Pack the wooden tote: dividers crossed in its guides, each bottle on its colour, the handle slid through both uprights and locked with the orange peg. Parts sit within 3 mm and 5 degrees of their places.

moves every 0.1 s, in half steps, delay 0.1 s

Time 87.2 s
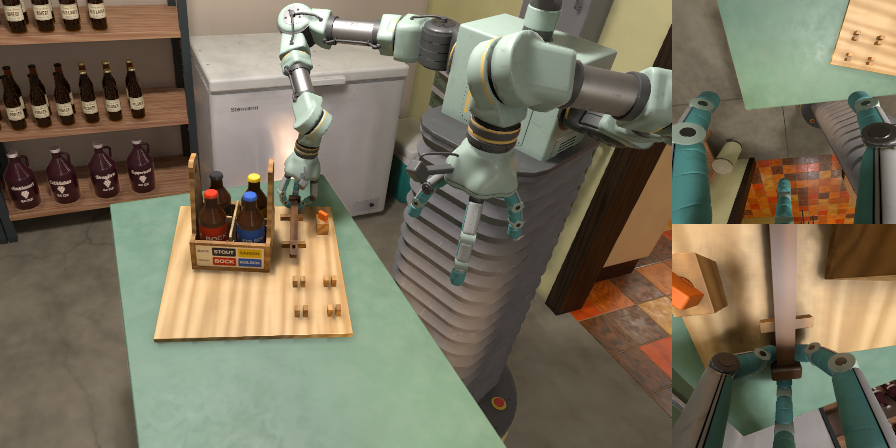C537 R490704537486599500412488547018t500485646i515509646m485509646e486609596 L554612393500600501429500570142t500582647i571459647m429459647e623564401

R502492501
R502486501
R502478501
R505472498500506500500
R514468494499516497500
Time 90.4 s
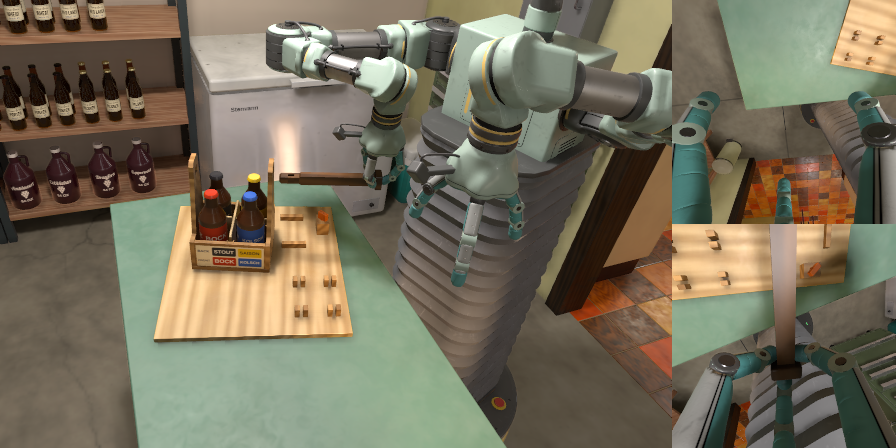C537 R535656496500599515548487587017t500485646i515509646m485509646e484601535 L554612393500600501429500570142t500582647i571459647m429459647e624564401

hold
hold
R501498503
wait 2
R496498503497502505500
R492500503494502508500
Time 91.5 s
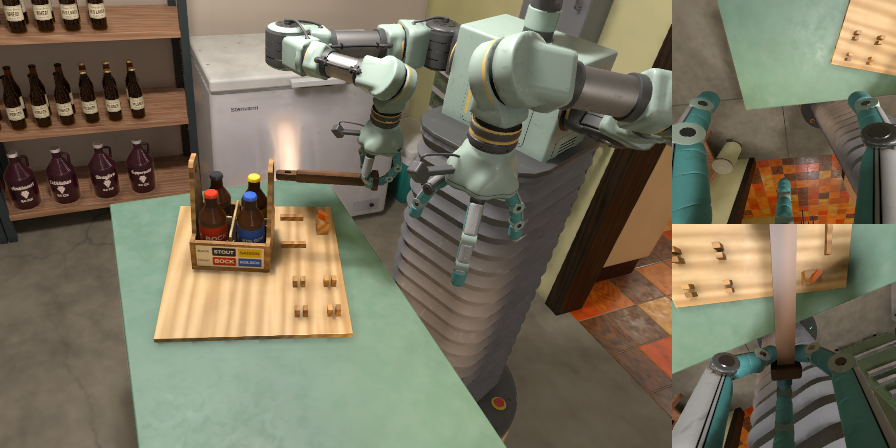C537 R533656496497599511549492587017t500485646i515509646m485509646e483601537 L554612393500600501429500570142t500582647i571459647m429459647e624564401

R471498503
R466498501
R451498499
R435498500
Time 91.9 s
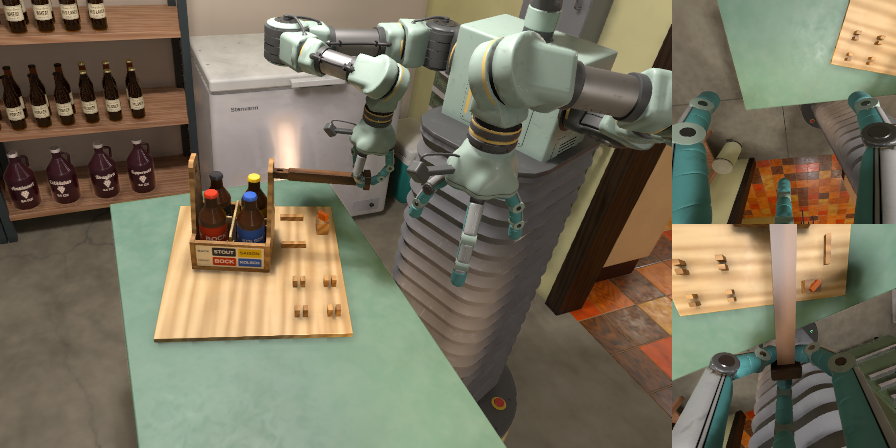C537 R528657496495599510550493586017t500485646i515509646m485509646e482600540 L554612393500600501429500570142t500582647i571459647m429459647e624564401

R419498501t501525484i469482476m530482477
R408498500t501520489i475486484m523485485
R401496501
R399496500m524485484
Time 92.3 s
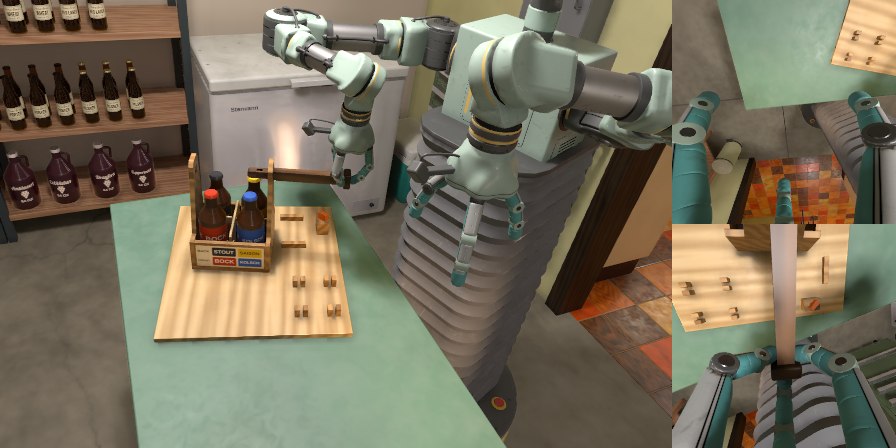C537 R516657496496599510550493586018t500485646i515509646m485509646e481598548 L554612393500600501429500570142t500582647i571459647m429459647e624564401

R399496500i475485483
R402498499t501523486i472484480m527484481
R415498499t501525484i469482476m530482477
R433498499t501528482i467481473m532480474
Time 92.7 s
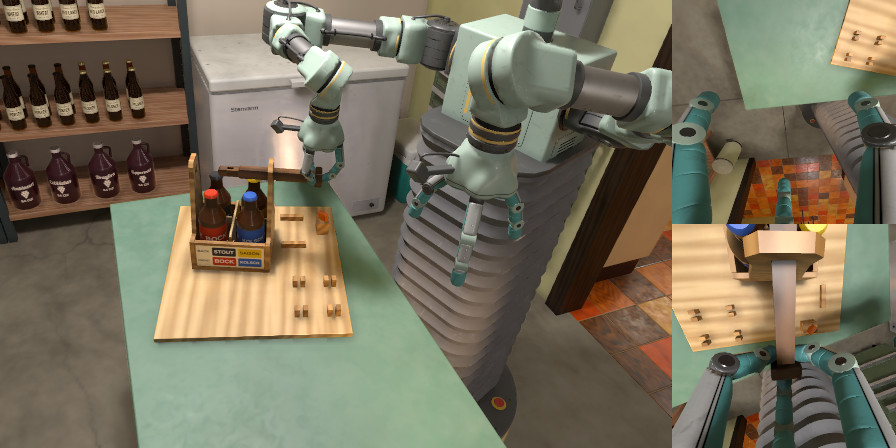C537 R501657496496599510550493586018t500485646i515509646m485509646e480596556 L554612393500600501429500570142t500582647i571459647m429459647e624564401

R457498500t501523487i472484480m527483481
Rt501520489i475486484m523485485
Rt501520489
R499496502i475485483m524485484
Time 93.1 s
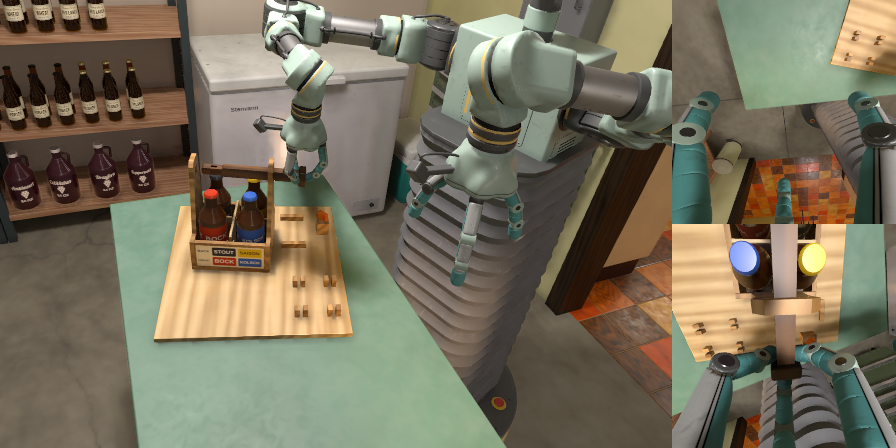C537 R493657495496599510550493587018t500485646i515509646m485509646e480595558 L554612393500600501429500570142t500582647i571459647m429459647e624564401

hold
hold
R495496502499500497500
R488494501
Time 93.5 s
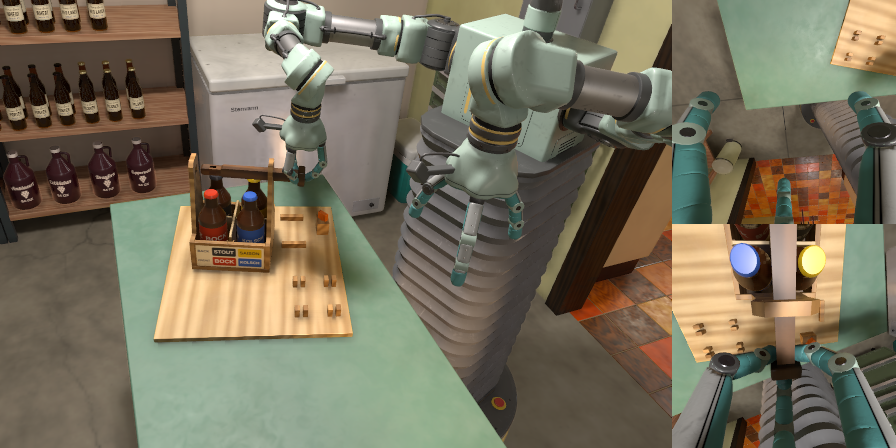C537 R493657496495599510550493587018t500485646i515509646m485509646e480595558 L554612393500600501429500570142t500582647i571459647m429459647e624564401

R481494502500500496500
R477494502
R477496502
R477496502
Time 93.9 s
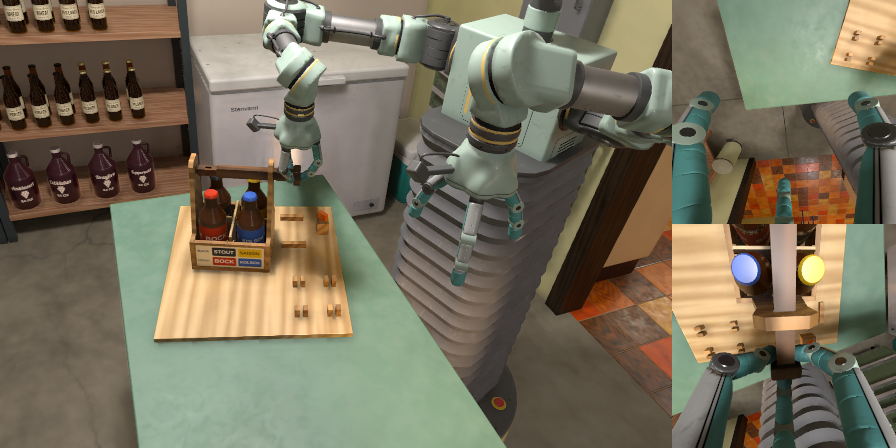C537 R490656495498599510550492586018t500485646i515509646m485509646e480594559 L554612393500600501429500570142t500582647i571459647m429459647e624564401

R484498501
hold
hold
hold
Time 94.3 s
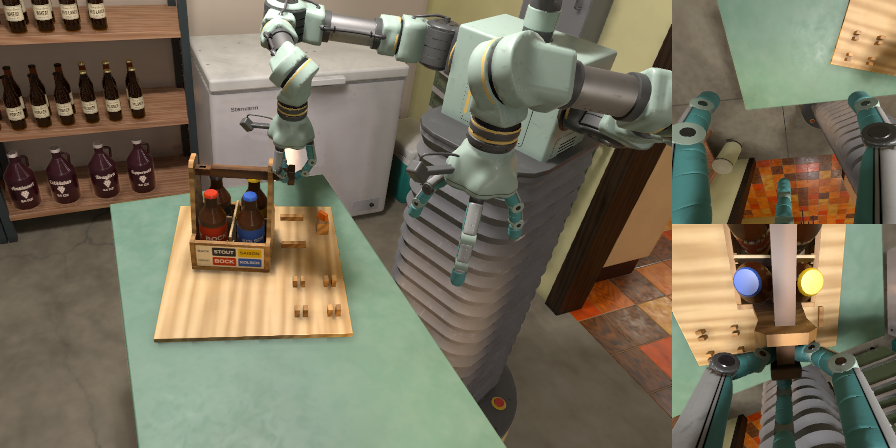C537 R488656495498599510550492587018t500485646i515509646m485509646e480594560 L554612393500600501429500570142t500582647i571459647m429459647e624564401

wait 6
R504496502t500486500i509505500m501500500
Rt500484500i510506500
Ri508506499
Rt500482500i509508500
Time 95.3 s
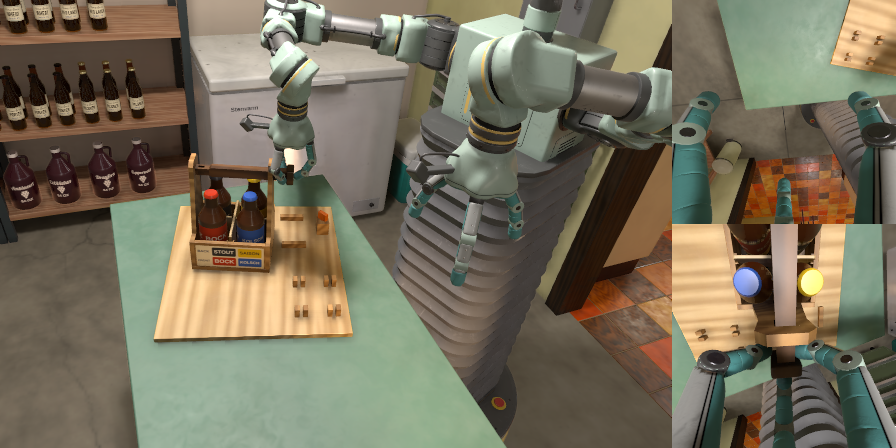C537 R488656495498599510550492587030t500473646i521511646m485509646e480594560 L554612393500600501429500570142t500582647i571459647m429459647e624564401

R502498501t500479500i512508501m500499500
Rt500481500i514508501
Ri515508501
Rt500496501i514507500
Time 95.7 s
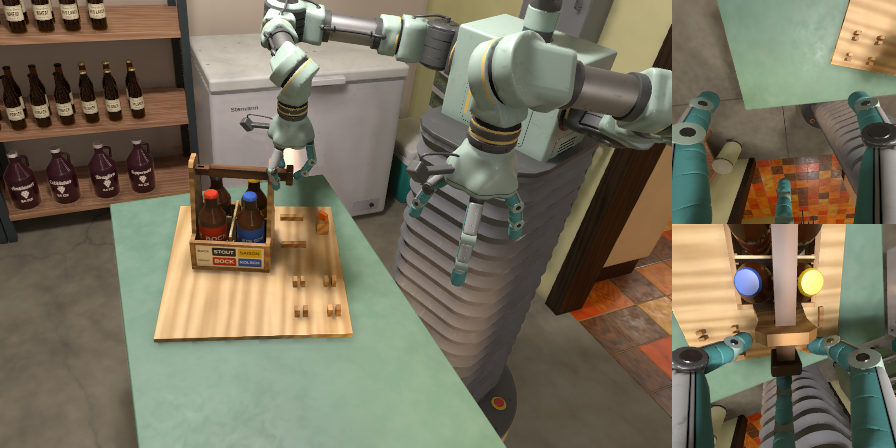C537 R488656495498599510550492587054t500451646i533520646m485509646e480594560 L554612393500600501429500570142t500582647i571459647m429459647e624564401

hold
hold
hold
hold
R490498502
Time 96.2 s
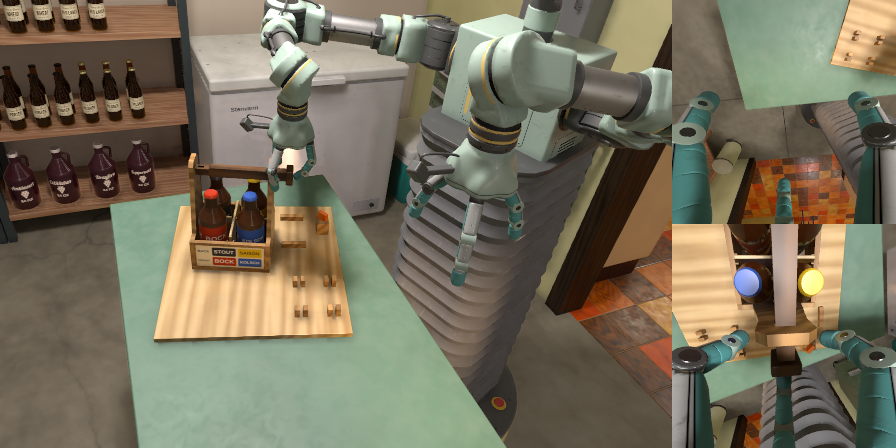C537 R488656495498599510550492587064t500449647i545526646m485509646e480594559 L554612393500600501429500570142t500582647i571459647m429459647e624564401

R479498501
R470496501
R468496501
R470496501
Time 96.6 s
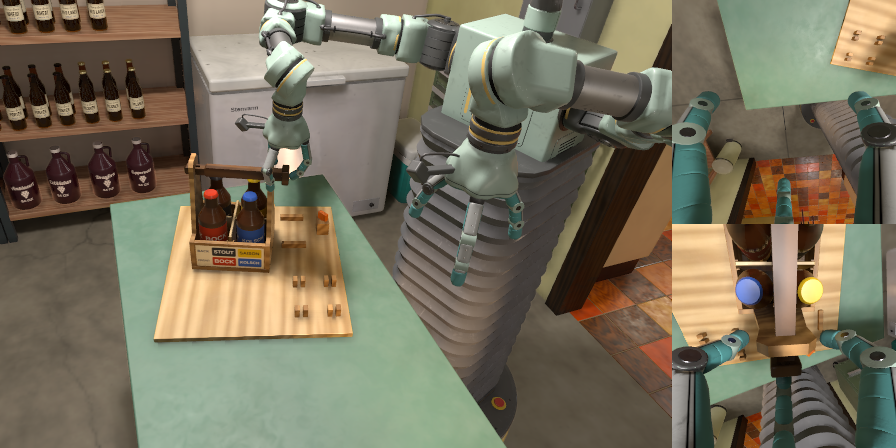C537 R485656495498599510550492587064t500449647i545526646m485509646e480594560 L554612393500600501429500570142t500582647i571459647m429459647e624564401

R477498502
R486498502
hold
hold
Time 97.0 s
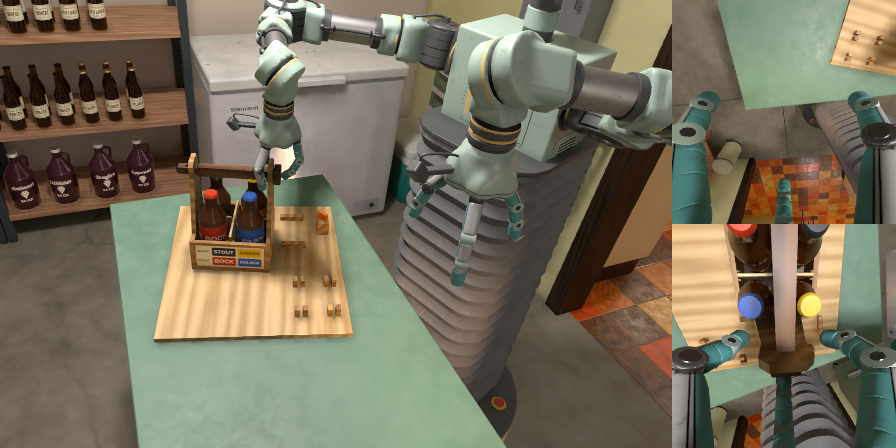C537 R481656495498599510549492587064t500449647i545526646m485509646e480594560 L554612393500600501429500570142t500582647i571459647m429459647e624564401

hold
R503482499t500504499i496498500m496502500
R504464497t500511499i489494500
R503444495t500512499
R506436496t500512500i489494500
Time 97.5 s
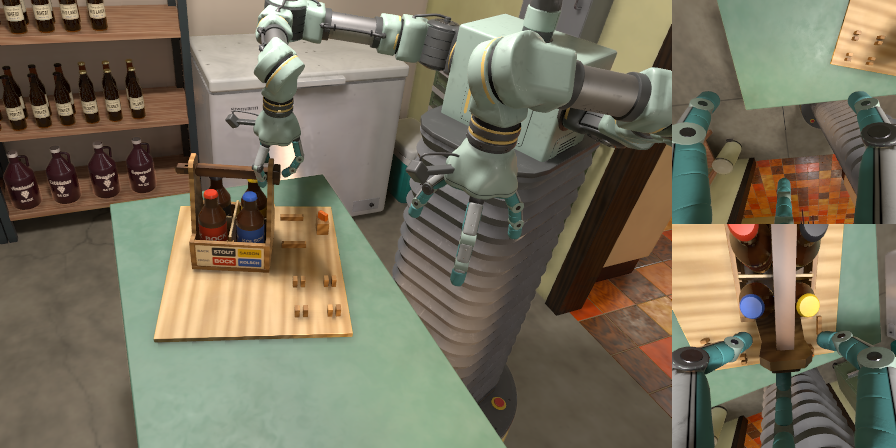C537 R481654495498599510550492586058t500456647i539523646m482510646e480593560 L554612393500600501429500570142t500582647i571459647m429459647e624564401

R515446501500502500500t500512500i490494500
R530464511498502499500t500511500i490494500
R555492528498504499500t500512500i490494500
R577518546496506500500t500507500i490494500
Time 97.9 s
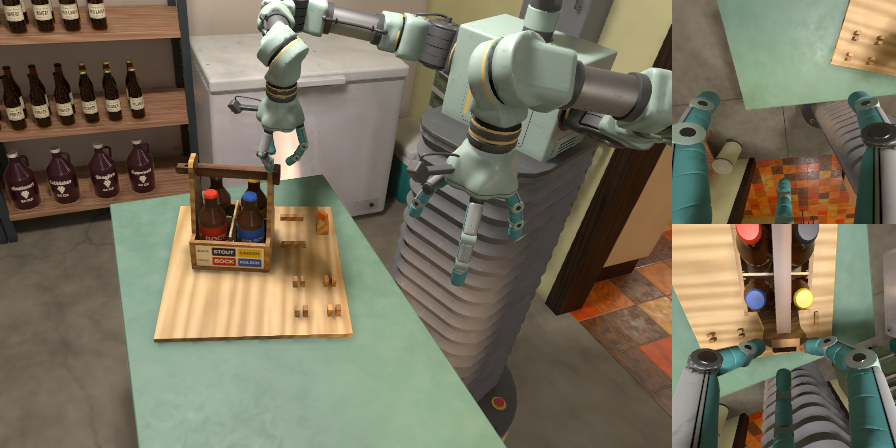C537 R483646495498599510550492586040t500470646i528516646m481511646e481588560 L554612393500600501429500570142t500582647i571459647m429459647e624564401

R592550561496508500500t500505500i496498500
R595576569494510499500t500503500i496498500
R583602570495512497500t500502499i498499499m504498499
R571618568493514496500t500507497i491495496m510495496
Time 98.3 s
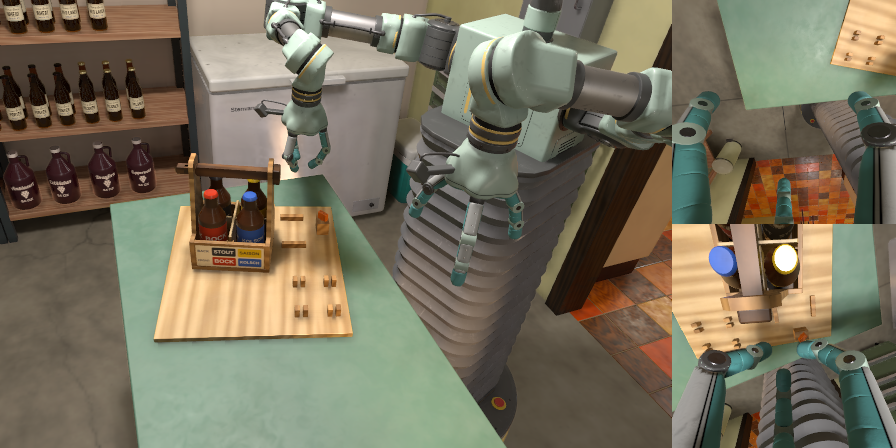C537 R496654503498600508554495584030t500477646i521512646m481511646e480593566 L554612393500600501429500570142t500582647i571459647m429459647e624564401

R555630564493514496500t500502499i498499499m502499499
R547634562491516495500t500505498i493496497m506497497
R541628557493514496500t500497502i503502502m494503502
R536616552493514496500t500500501i499499500m501500500
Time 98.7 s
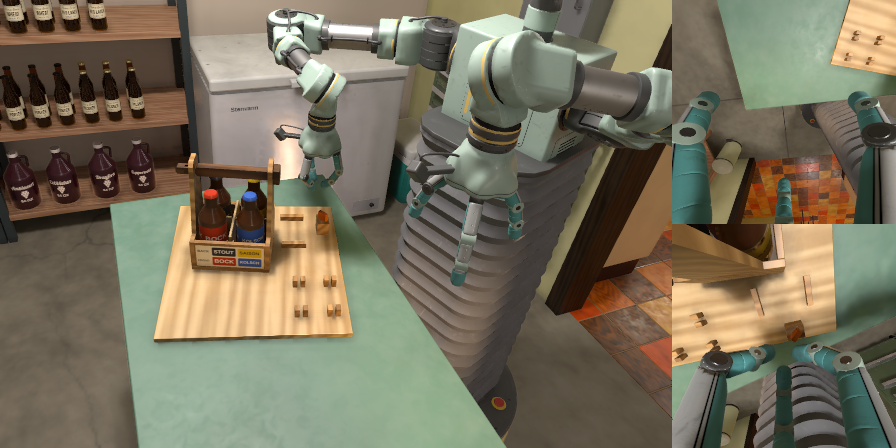C537 R504674513500600504560497580019t500481644i516509644m487508644e480606575 L554612393500600501429500570142t500582647i571459647m429459647e623564401

R531592541495512497500t500497502i504502503m494503503
R525570531494510499500
R516542517
hold
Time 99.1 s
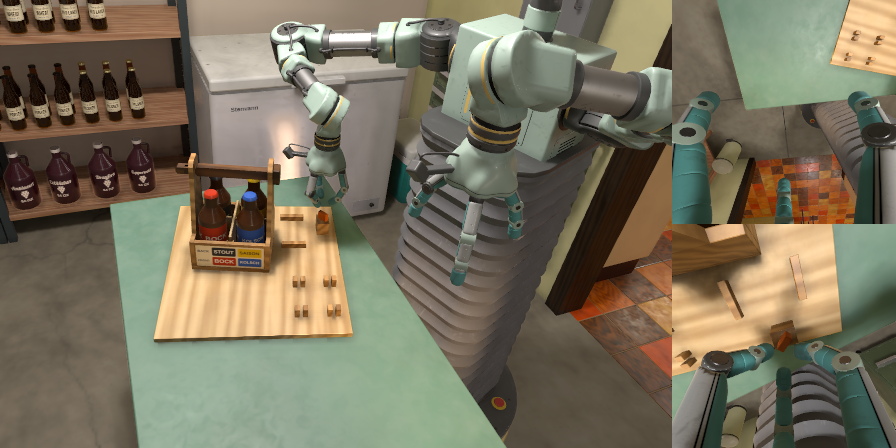C537 R508688519502600501565498576026t500479646i518510647m482510646e483616582 L554612393500600501429500570142t500582647i571459647m429459647e623564401

R504506505
R504500502
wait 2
R502508501
R502518501500498500500
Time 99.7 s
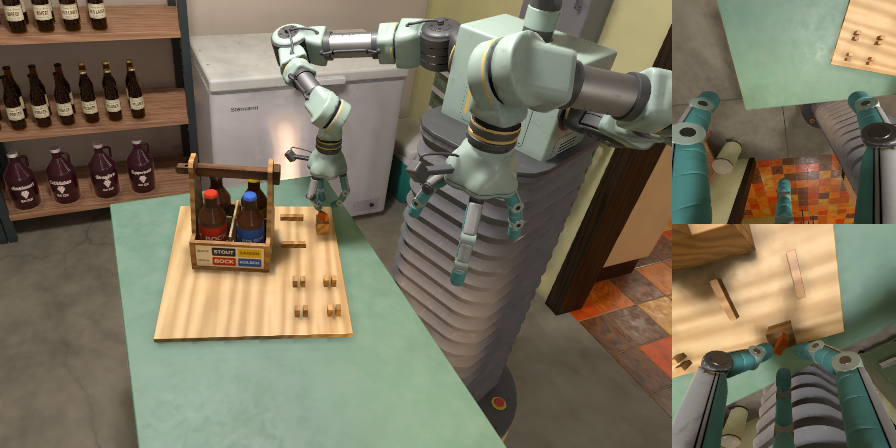C537 R509690519501600500565499576027t500479646i519511647m481511647e483618584 L554612393500600501429500570142t500582647i571459647m429459647e623564401

R502532501
R502538501
R504538502
R504530502
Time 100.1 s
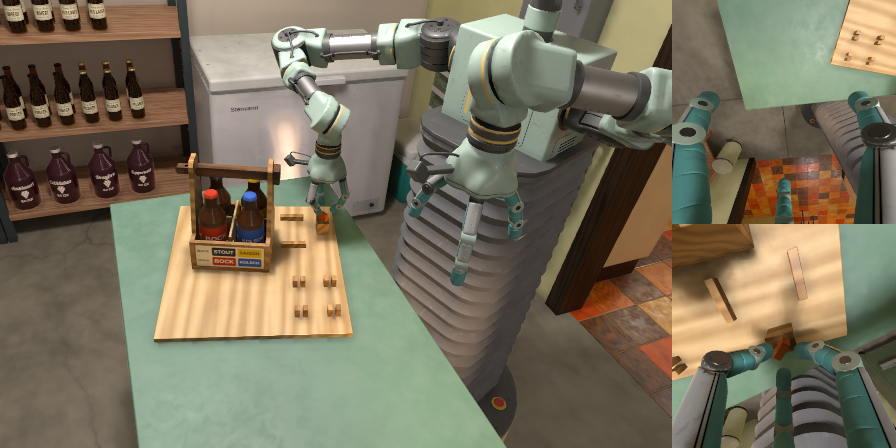C537 R509694519501600500565499576027t500479646i519511647m481511647e484620584 L554612393500600501429500570142t500582647i571459647m429459647e623564401

R504520502
hold
hold
hold
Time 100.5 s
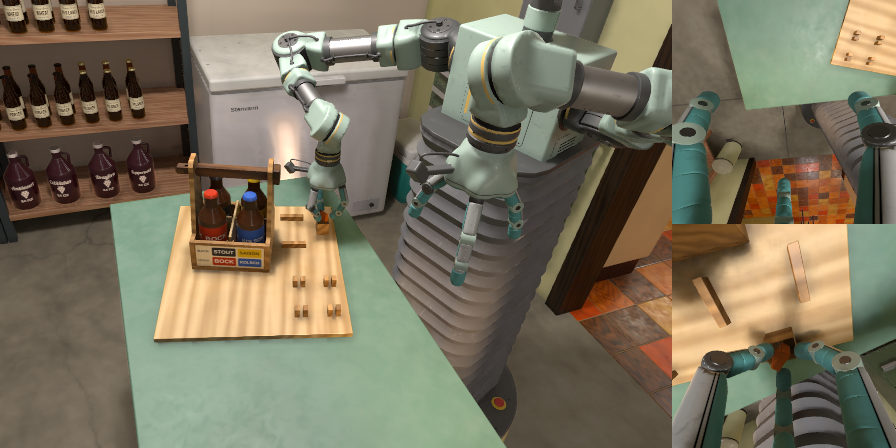C537 R509698519501600500565499576027t500479646i519511647m481511647e484623583 L554612393500600501429500570142t500582647i571459647m429459647e623564401

hold
Rt500504500i496498500m504498500
Rt500505500i495497500m505498500
R502496501m505498500
Rt500505500i495497500m505497500
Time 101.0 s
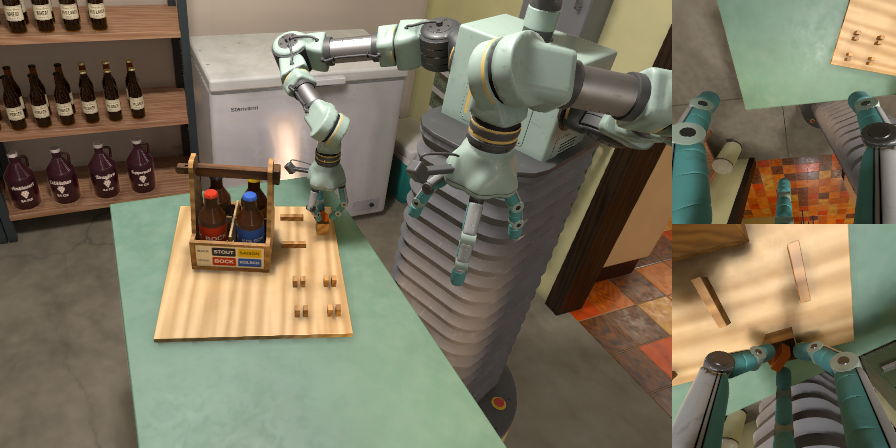C537 R509699519501600500565499576022t500481646i517509647m483509647e484623583 L554612393500600501429500570142t500582647i571459647m429459647e623564401

Rt500505500i495497500m505497500
Rt500499500i499499499m503498499
Rt500510494i486492491m514492491
Rt500521487i474485480m526485480
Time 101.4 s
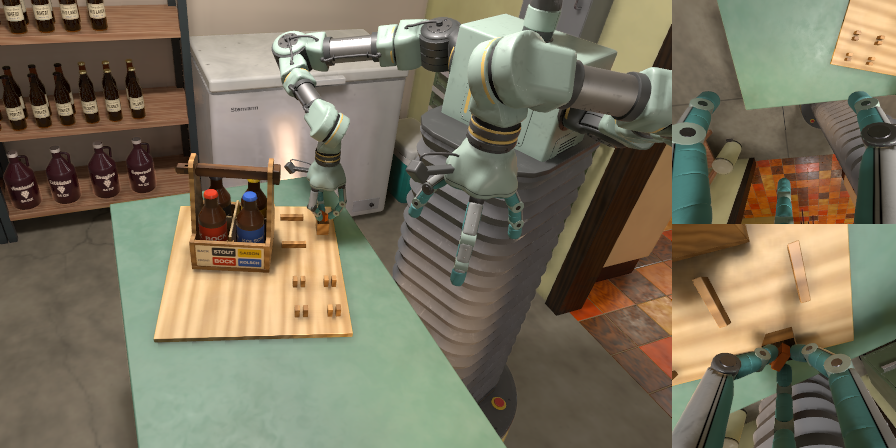C537 R509698519501600500565499576016t500484647i514508648m486508648e484623583 L554612393500600501429500570142t500582647i571459647m429459647e623564401

Rt500529481i467480471m532481472
Ri472481476m526482477
R502496501t500526483i474482476m525482476
R502494501
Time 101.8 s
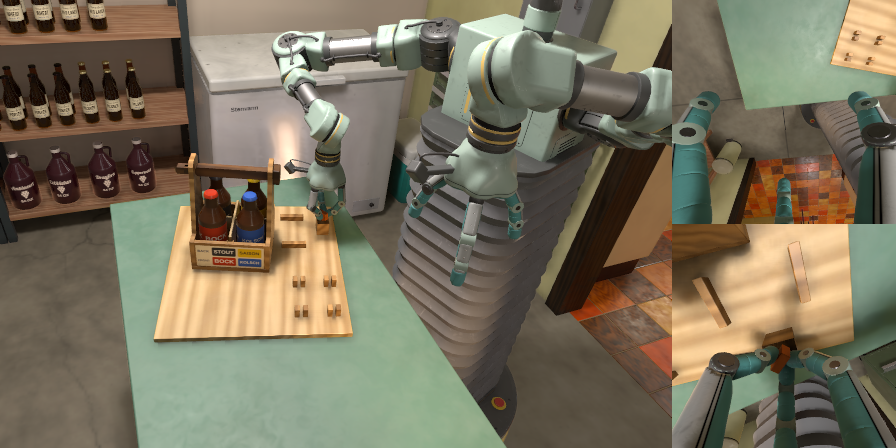C537 R509698519501600500565499576005t500486645i506507643m495507643e484623583 L554612393500600501429500570142t500582647i571459647m429459647e623564401

R503490499
R503478499
R503466499
R502454501
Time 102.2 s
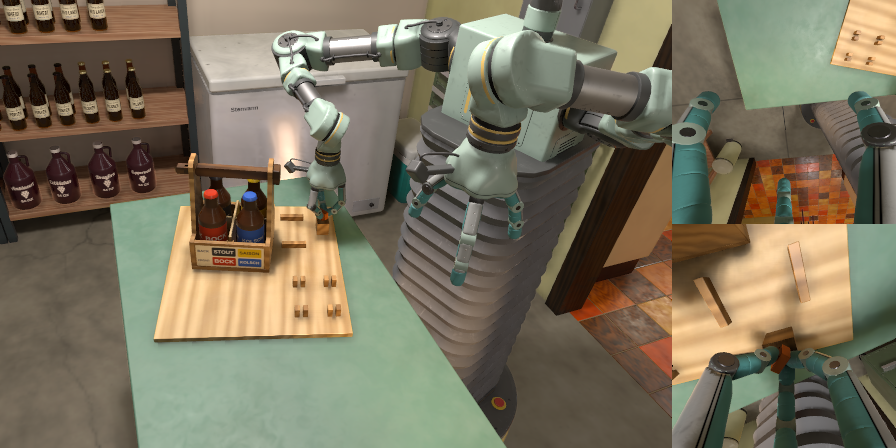C537 R509697519501600500565499576005t500486645i506507643m495507643e484622583 L554612393500600501429500570142t500582647i571459647m429459647e623564401

R499444502
R487438500500504500500
R467432499500510500500
R442420495500518500500
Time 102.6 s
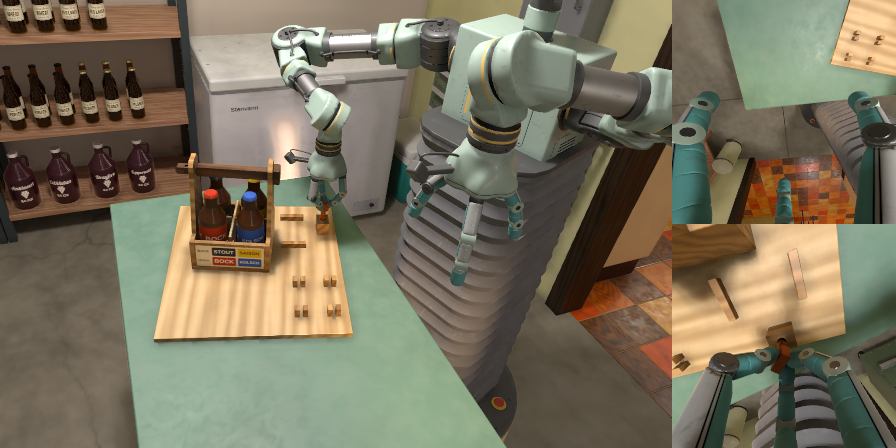C537 R509690519501600500565499576005t500486645i506507643m495507643e483618584 L554612393500600501429500570142t500582647i571459647m429459647e623564401

R420406493500524500500
R404392489500530500500
R395384489500534500500
R395380486500536500500
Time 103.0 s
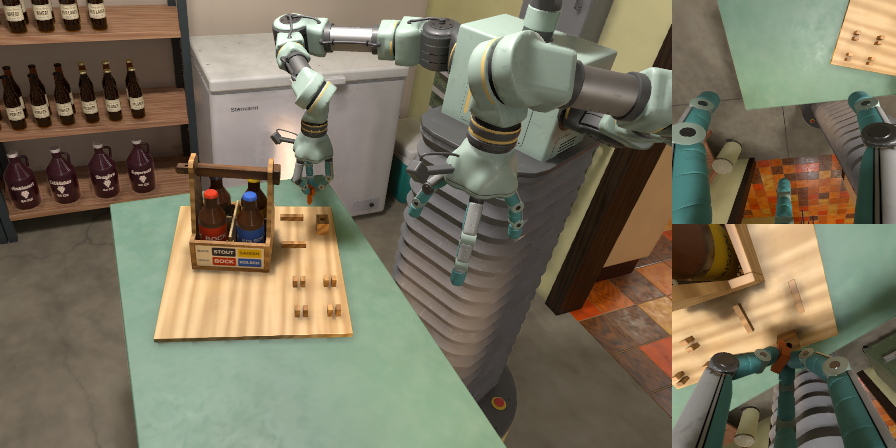C537 R498678518501600500573499569005t500486645i506507643m495507643e483611587 L554612393500600501429500570142t500582647i571459647m429459647e623564401

R393380485502538501500
R393380481502538501500
R390382477502540501500
R388386472500540500500t500526484i475481476m524481476
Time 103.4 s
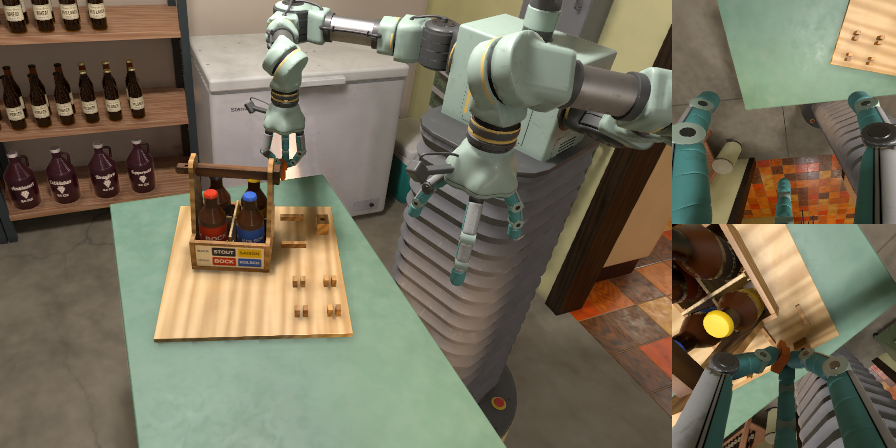C537 R482660516501600500585499553005t500486645i506507643m495507643e483602587 L554612393500600501429500570142t500582647i571459647m429459647e623564401

R386392468500542500500
R382400462502542501500
R379410456502544501500
R375426445501544503500
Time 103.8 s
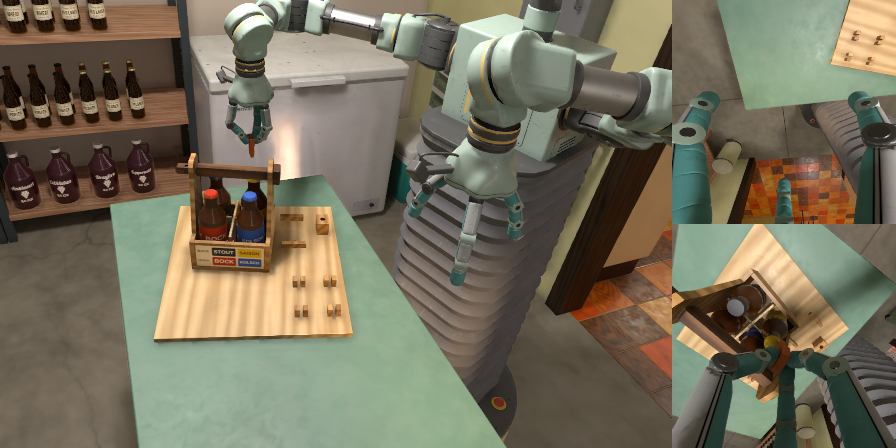C537 R464644511502600500594498534005t500486645i506507643m495507643e481594580 L554612393500600501429500570142t500582647i571459647m429459647e623564401

R373444437501542503500
R380472432501536503500
R392496434501530503500
R420516445501522503500
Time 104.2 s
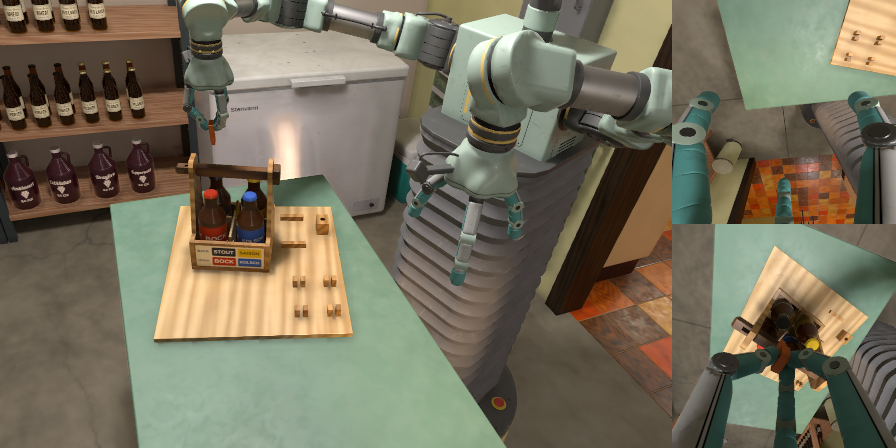C537 R444634503502600500599498513005t500486645i506507643m495507643e481587562 L554612393500600501429500570142t500582647i571459647m429459647e624564401

R447526459501514503500
R473522477
R489512490
hold
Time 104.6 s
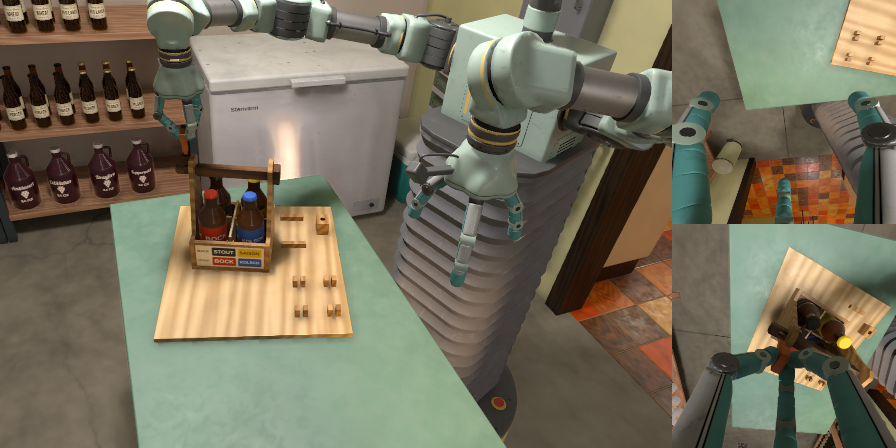C537 R433637495502600501600498503005t500486645i506507643m495507643e482587545 L554612393500600501429500570142t500582647i571459647m429459647e624564401

R504500502499500502500
hold
hold
Ri475480476m524480476
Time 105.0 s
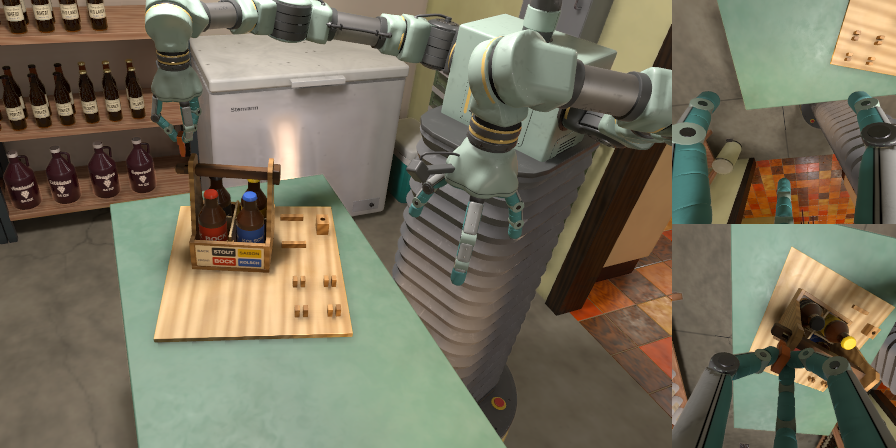C537 R433638494501600500600499503005t500486645i506507643m495507643e483588544 L554612393500600501429500570142t500582647i571459647m429459647e624564401

hold
hold
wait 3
R510504503499502502500
R513512505498504504500
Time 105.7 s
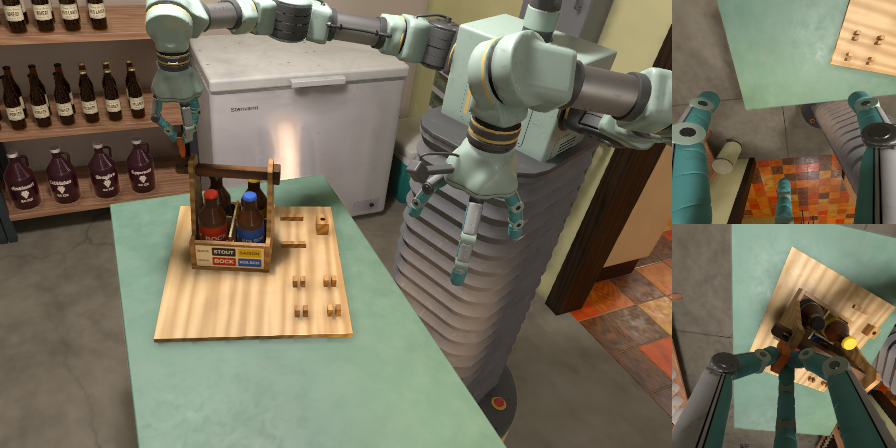C537 R433638494501600500600499503005t500486645i506507643m495507643e482588544 L554612393500600501429500570142t500582647i571459647m429459647e624564401

R517518506497504505500
R517520506497504505500
R515522506
R512524504498502504500
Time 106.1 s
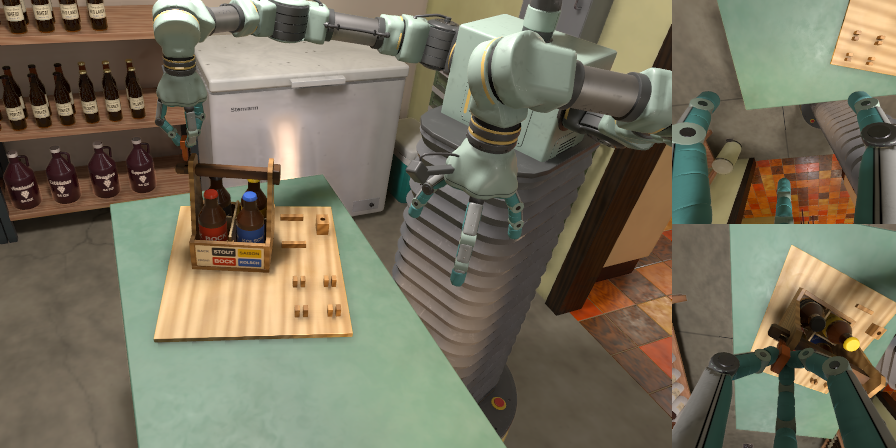C537 R434641495499600499600501501005t500486645i506507643m495507643e481590549 L554612393500600501429500570142t500582647i571459647m429459647e624564401

R508526502
R505522503
R504516502
hold
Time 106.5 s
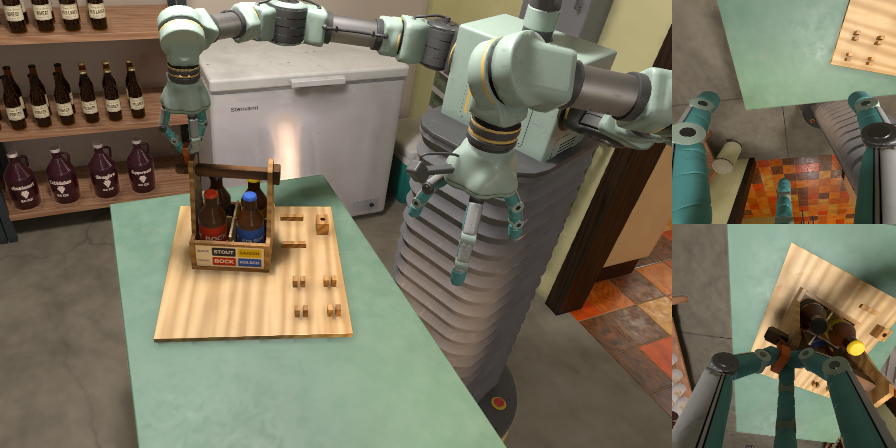C537 R435645495497600499600503500005t500486645i506507643m495507643e481592552 L554612393500600501429500570142t500582647i571459647m429459647e624564401

hold
hold
hold
Rt500514493i486489490m513489490
Rt500501500i499500500m501500500
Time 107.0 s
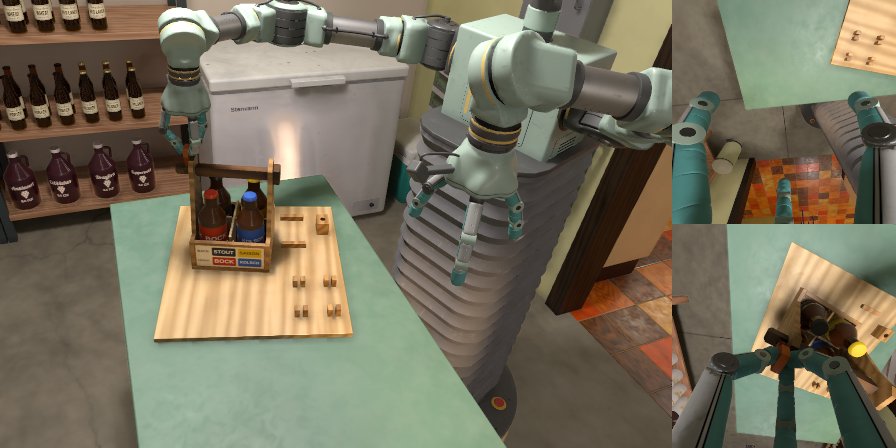C537 R435645495497600498600503500005t500486645i506507643m495507643e481593552 L554612393500600501429500570142t500582647i571459647m429459647e624564401

R505494503501500498500t500499500i501501500m499501500
R506482501
R504472500502500496500
R504462500502500496500i499499499m501499499
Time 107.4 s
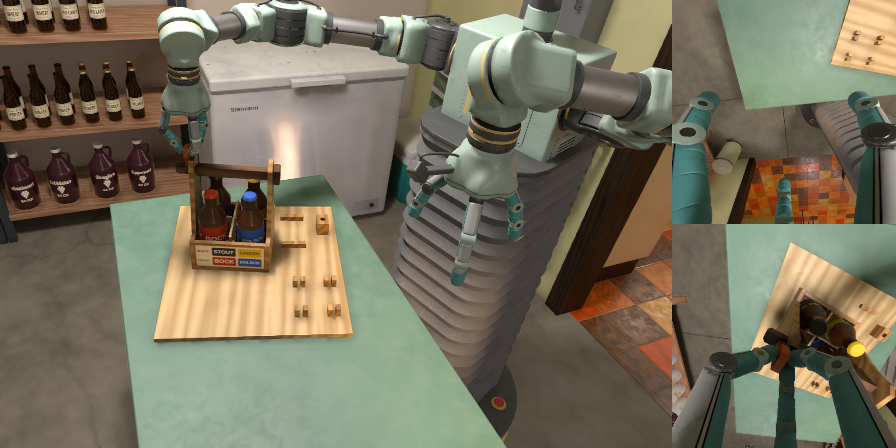C537 R435645495498600499600502500010t500483646i508508644m493508644e481593552 L554612393500600501429500570142t500582647i571459647m429459647e624564401

R504464502502500496500
Ri499498499m501498499
Ri502500500m498500500
Rt500500501i505501502m495501502
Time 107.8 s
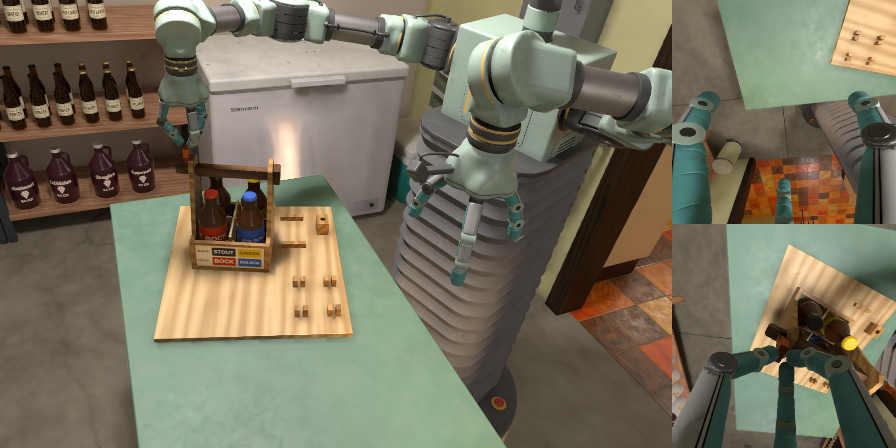C537 R435640495500600500600500500008t500484645i508507644m493507643e481590550 L554612393500600501429500570142t500582647i571459647m429459647e624564401

Rt500499501i506502502m494502502
Ri505501502m494501502
Rt500499501i504501502m496501502
Rt500504500i499498501m501498501
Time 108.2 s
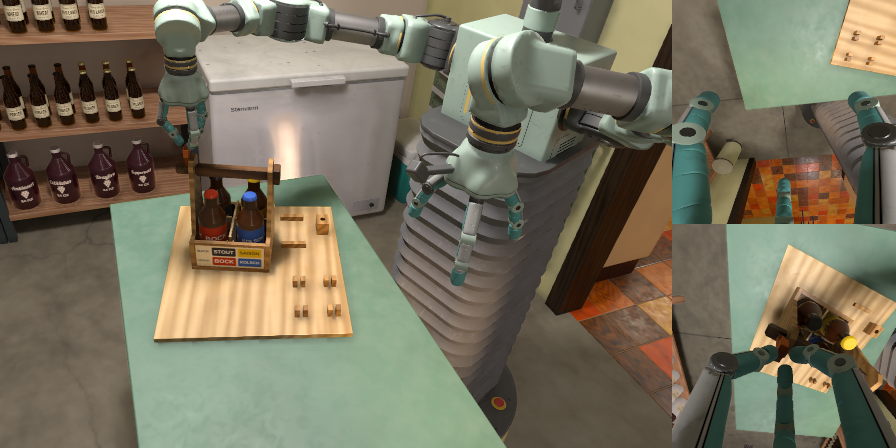C537 R435640495500600500600500500016t500484646i513508645m487508645e481589549 L554612393500600501429500570142t500582647i571459647m429459647e624564401

Rt500504500m502498501
Rt500505500i496497500m503498500
Rt500504500i496498500m504498500
Rt500504500i496498500m504498500
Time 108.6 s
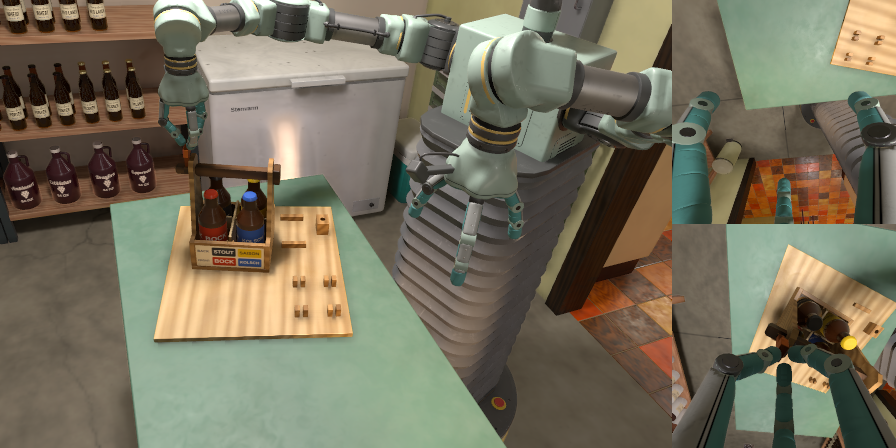C537 R435640495500600500600500500010t500488646i511507646m488507646e481589549 L554612393500600501429500570142t500582647i571459647m429459647e624564401

Rt500505500i496498500m504498500
Rt500504500i496497500m504497500
Rt500504500i496497500m504497500
R500496500t500504500i496497500m504497500
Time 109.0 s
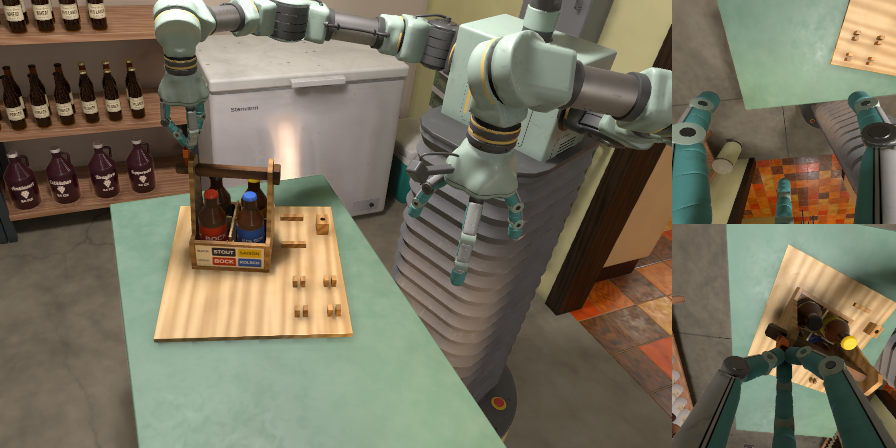C537 R435640495500600500600500500001t500492647i508505647m492505647e481589549 L554612393500600501429500570142t500582647i571459647m429459647e624564401

R491496500501498498500t500503499i496498498m504498498
R487500500t500505497i494496496m506496496
R487510500500496500500t500506497i493496496m506496496
R493520501
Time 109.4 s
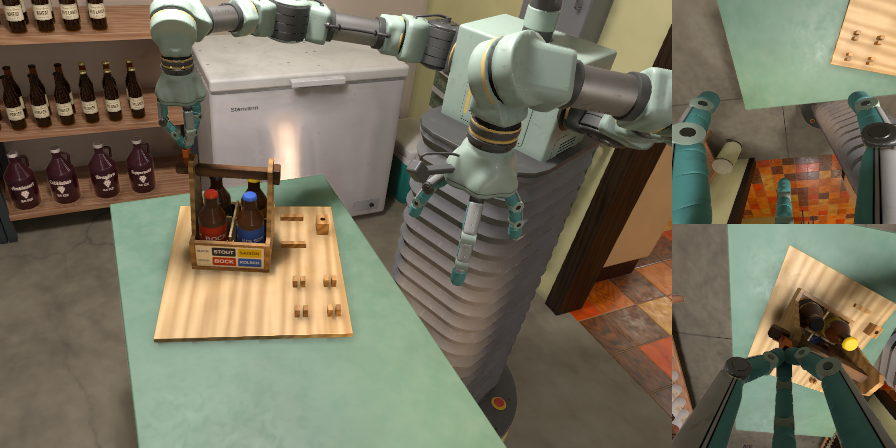C537 R433640495501600500600499501000t500493647i507504647m493504647e482589547 L554612393500600501429500570142t500582647i571459647m429459647e624564401

R497530501
R501538503
R501542503
R501544503
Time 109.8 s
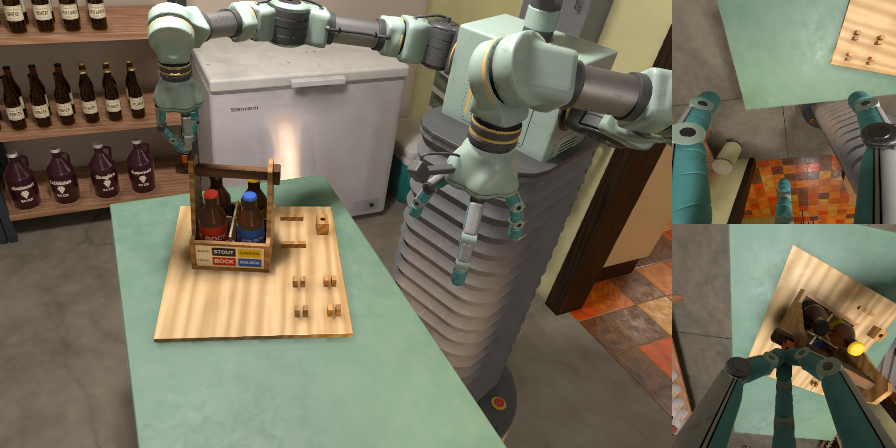C537 R432644495500600500600500502000t500493647i506504647m493504647e482591546 L554612393500600501429500570142t500582647i571459647m429459647e624564401

R501542503m506497497
R504536502i495497497
R503530504t500505497m505497497
R503518504
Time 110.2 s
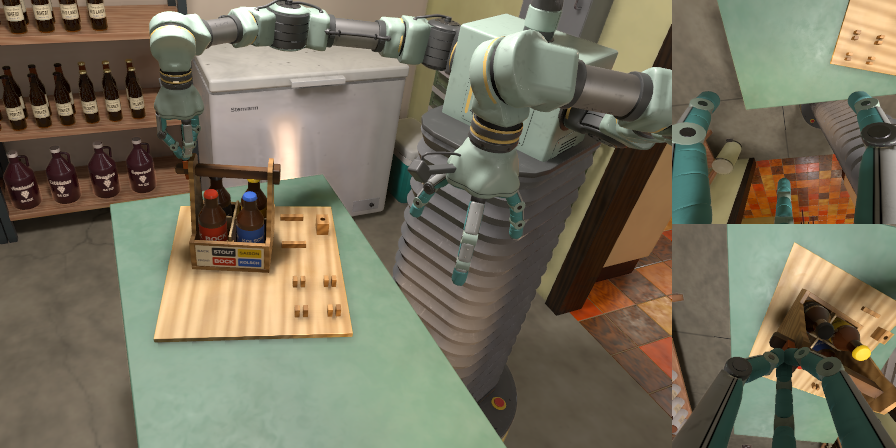C537 R433647494500600499600500502000t500493647i506503646m494503646e481594546 L554612393500600501429499570142t500582647i571459647m429459647e623564401

R500498504t500505497
R498484504 L495500502498500499500
R501474503i495499498
R503470504t500504498
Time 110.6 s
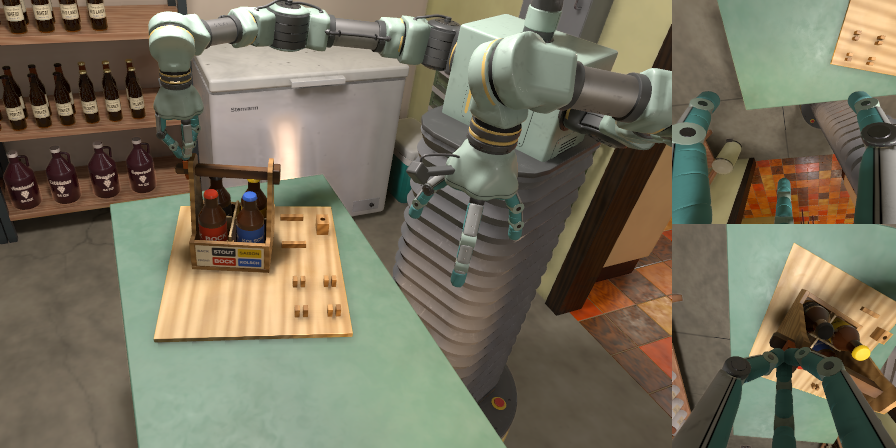C537 R432647494500600500600500502000t500493647i506504647m493504646e481593546 L554612392500600501429500570142t500582647i571459647m429459647e623564401

R507472504500500500500
hold
hold
hold
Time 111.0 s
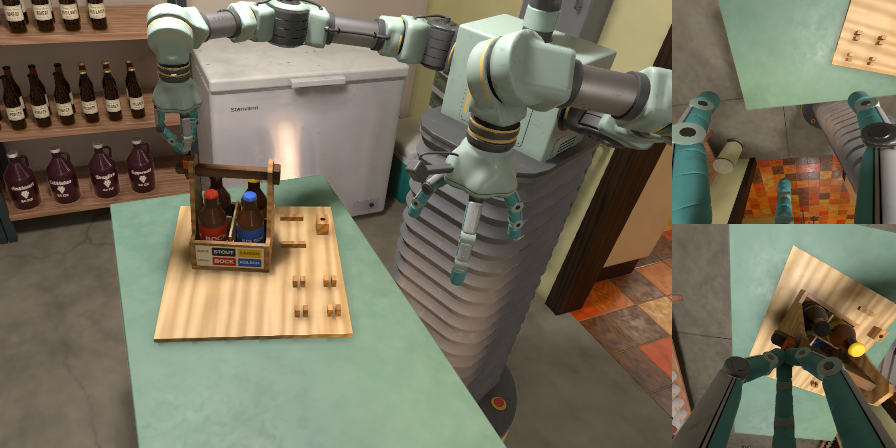C537 R432643495500600500600500502000t500493647i506504647m493504647e482591546 L554612393500600500429500570142t500582647i571459647m429459647e624564401

hold
hold
hold
R504484505t500503498i496498498m504498498
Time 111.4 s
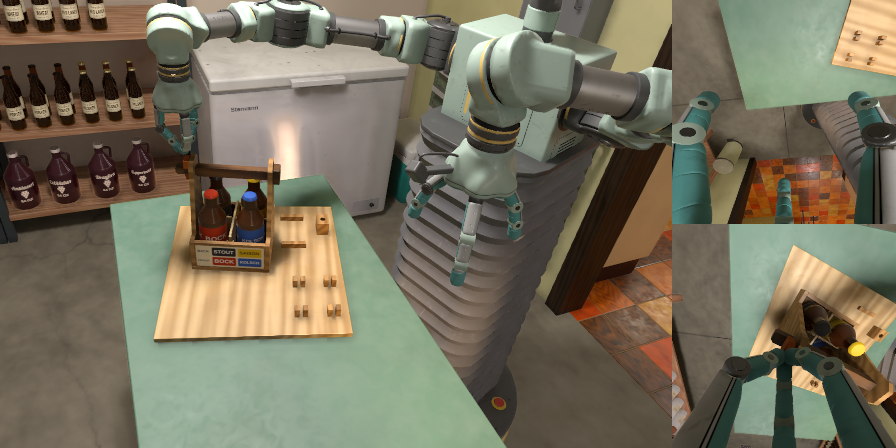C537 R432644494501600500600499502000t500493647i506504647m493504647e482591545 L554612393500600500429500570142t500582647i571459647m429459647e624564401

R506470505t500485505i511507505m488507505 L505496503
R511448505t500452507i542525507m458525507
R519436507t500433502i562536500m438536500
R535432516t500441495i555531495m446531495
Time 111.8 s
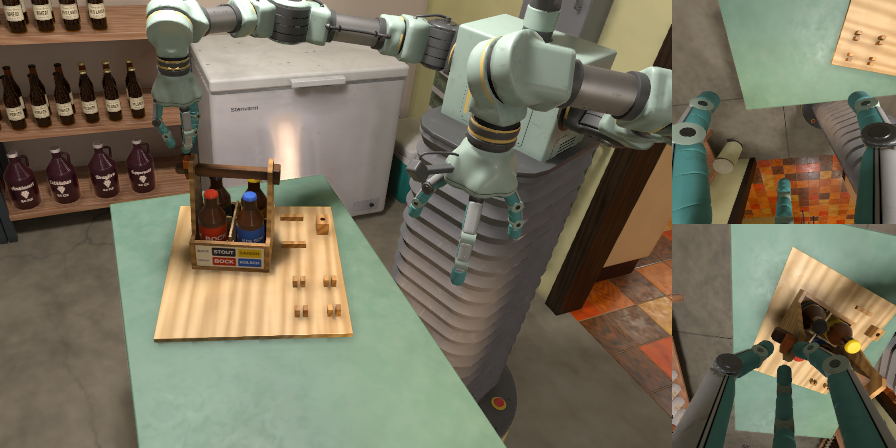C537 R432639495501600500600499502049t500466654i527517654m473516654e482589545 L554612393500600500429500570142t500582647i571459647m429459647e624564401

R549438523t500464492
R566450534
R577464539
R573474537t500499499i501500499
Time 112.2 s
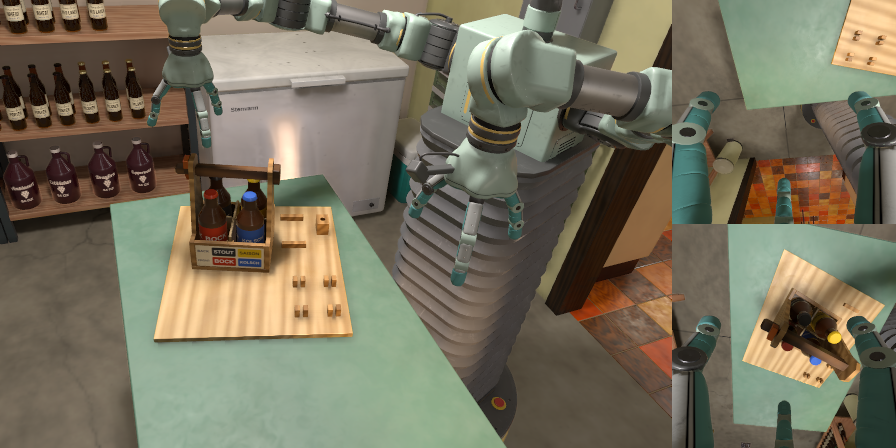C537 R439631498500600500600500502142t500418647i570541647m430541647e482584552 L554612393500600500429500570142t500582647i571459647m429459647e624564401

R560482531
R539488520t500501500
hold
hold
